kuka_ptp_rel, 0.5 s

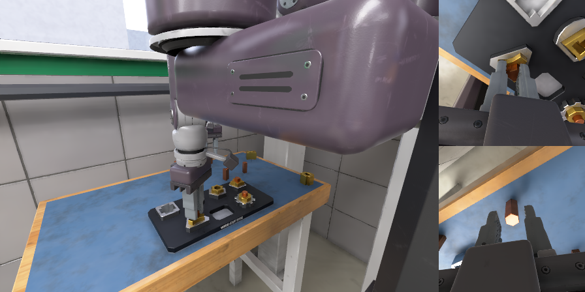R joints -8 72 36 27 0 44 28, 559 -116 849, 0 0 -100, -34 -94 0, 33. L joints -16 16 92 83 0 -12 47, 225 141 854, 1 0 -100, 51 -86 1, 16. Torso joints 857. Base. Camera -139 320 1134, 78 -55 -29, -57 -82 -1

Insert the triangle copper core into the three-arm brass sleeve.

R: PTP_REL {A1 -0.23, A2 -0.01, A3 0.20, A4 0.04, A5 -0.62, A6 -0.43, A7 0.68}
R: GRIP(0.5)
L: PTP_REL {A1 -0.29, A2 0.74, A3 0.04, A4 -0.76, A5 0.48, A6 0.09, A7 -0.21}
L: GRIP(29.2)
